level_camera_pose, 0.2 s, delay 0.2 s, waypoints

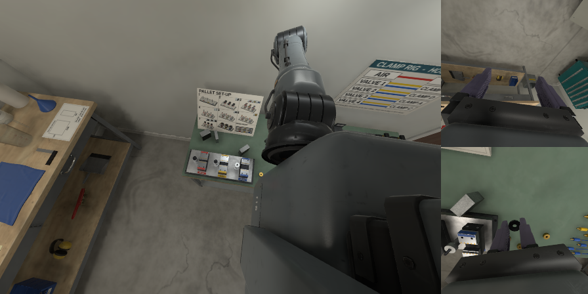R 303 853 324, 0 100 0, 99 -1 16, 24. L -247 693 -442, -39 91 -15, -3 -18 -98, 94. Base. Head -80 69. Camera 997, 0 93 36, 100 0 0
R576713331500600500599499516024 L438673140461591485497482402094 B500500500 E500500

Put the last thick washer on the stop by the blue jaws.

R550708318500600500587500549000
